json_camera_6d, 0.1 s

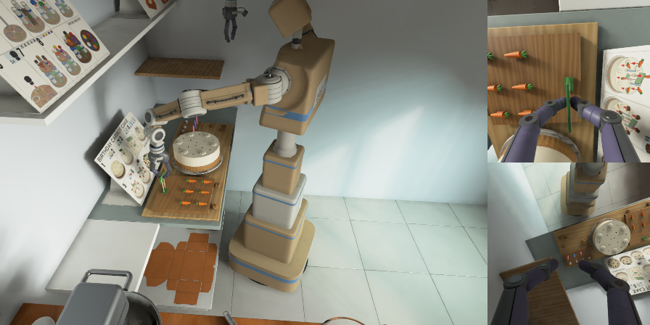R -67 -625 1532, -3 78 62, -41 56 -72, 29, tips 0 -23 146, 0 22 147. L -375 63 1403, -3 78 62, -100 -6 3, 0, tips 0 8 145, 0 -7 146. Base. Camera 1893, 3 -78 -62
{"right": {"position": [-0.067, -0.625, 1.532], "rotation": [0.911, 0.277, -0.304, -0.410, 0.558, -0.721], "gripper": 0.029, "thumb": [0.000, -0.023, 0.146], "index": [0.000, 0.022, 0.147]}, "left": {"position": [-0.375, 0.063, 1.403], "rotation": [-0.061, 0.618, -0.784, -0.998, -0.059, 0.031], "gripper": 0.000, "thumb": [0.000, 0.008, 0.145], "index": [0.000, -0.007, 0.146]}, "base": [0.000, 0.000, 0.000]}

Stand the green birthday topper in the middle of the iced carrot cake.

{"right": {"position": [-0.067, -0.625, 1.532], "rotation": [0.911, 0.277, -0.304, -0.410, 0.557, -0.722], "gripper": 0.029, "thumb": [0.000, -0.023, 0.146], "index": [0.000, 0.023, 0.147]}, "left": {"position": [-0.375, 0.059, 1.400], "rotation": [-0.061, 0.618, -0.784, -0.998, -0.059, 0.031], "gripper": 0.000, "thumb": [0.000, -0.004, 0.139], "index": [0.000, 0.010, 0.137]}, "base": [0.000, 0.000, 0.000]}
